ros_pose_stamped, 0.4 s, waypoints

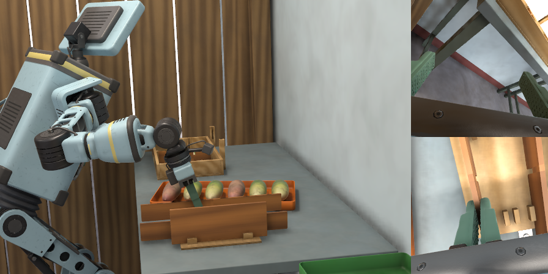R 174 -736 66, 30 -13 -94, -40 -92 0, 5. L 199 264 -6, 77 -58 -27, -36 -75 56, 110. Base. Camera -596 -2115 585, 49 84 -21, 86 -51 -5
right_pose: {position: {x: 0.1744, y: -0.7355, z: 0.0658}, orientation: {x: 0.966, y: -0.200, z: 0.163, w: 0.035}}
right_gripper: {position: 0.0052}
left_pose: {position: {x: 0.1994, y: 0.2643, z: -0.0061}, orientation: {x: 0.797, y: -0.011, z: 0.487, w: 0.357}}
left_gripper: {position: 0.1100}
base: {forward: 0.0000, left: 0.0000, turn_left: 0.000}

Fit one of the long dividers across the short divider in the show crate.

right_pose: {position: {x: 0.2105, y: -0.6721, z: 0.1145}, orientation: {x: 0.980, y: -0.115, z: 0.162, w: 0.020}}
right_gripper: {position: 0.0000}
left_pose: {position: {x: 0.1994, y: 0.2643, z: -0.0063}, orientation: {x: 0.797, y: -0.011, z: 0.487, w: 0.357}}
base: {forward: -0.0001, left: -0.0001, turn_left: 0.000}
